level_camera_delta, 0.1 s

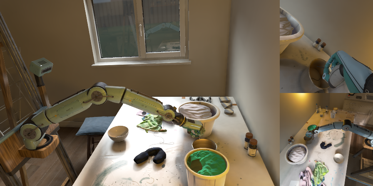R 267 713 1001, 27 96 -3, 96 -28 -9, 0, tips 17 40 106, 19 51 107, 7 45 64, -10 42 57, -22 41 52. Camera 868, -4 38 92, 100 9 0

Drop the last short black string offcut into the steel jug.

R524534479500501496501t501503498i501497498m500499500r500500500l501499501
